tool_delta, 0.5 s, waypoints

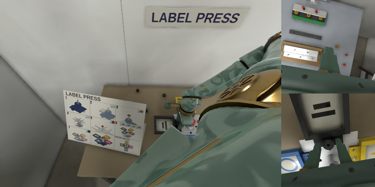R 202 605 318, -1 100 1, -2 -1 100, 35. L -570 308 -226, -43 90 2, 3 -1 100, 0. Base. Head -43 49. Camera 731, 0 76 65, 100 0 0

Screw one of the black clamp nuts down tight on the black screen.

R500501500500500372500 L500501501500500501501 B500500500 E500500
